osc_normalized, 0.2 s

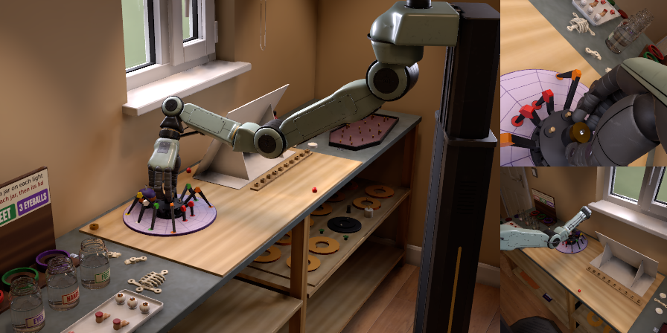R 714 -117 85, 0 0 -100, 18 98 0, 27, tips 20 34 149, 31 80 150, 8 79 150, -13 48 80. Base. Camera 281 1857 979, 9 -92 -37, -100 -10 1

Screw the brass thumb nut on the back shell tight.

[0.000, 0.000, 0.000, -0.002, 0.000, 0.263, 0.71, 0.000, 0.019, 0.000, 0.000, -0.025, 0.000, 0.000, -0.027, 0.000, 0.000, 0.000, 0.000, 0.000, 0.000, 0.000]
